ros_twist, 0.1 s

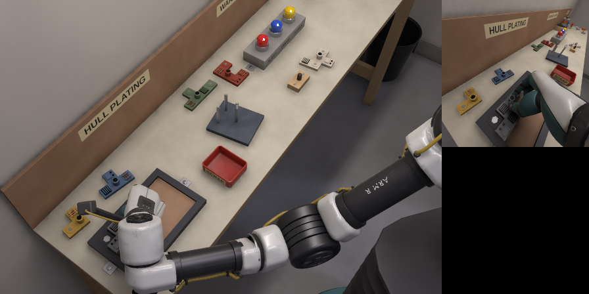R 578 -362 45, 38 -23 -90, -52 -86 0, 3, tips 16 34 124, 16 59 125, 6 45 63, -10 42 56, -22 42 51. Base. Camera 501 123 945, -15 -55 -82, -96 27 0

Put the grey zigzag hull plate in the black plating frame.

twist: {linear: {x: -0.004, y: 0.002, z: -0.021}, angular: {x: 0.00, y: 0.00, z: 0.03}}
gripper: {position: 0.000}
thumb: {thumb_x: 0.000, thumb_y: 0.000, thumb_z: 0.000}
index: {index_x: 0.000, index_y: 0.000, index_z: 0.000}
middle: {middle_x: 0.000, middle_y: 0.000, middle_z: 0.000}
ring: {ring_x: 0.000, ring_y: 0.000, ring_z: 0.000}
little: {little_x: 0.000, little_y: 0.000, little_z: 0.000}
cmd_vel: {linear: {x: 0.000, y: 0.000}, angular: {z: 0.00}}
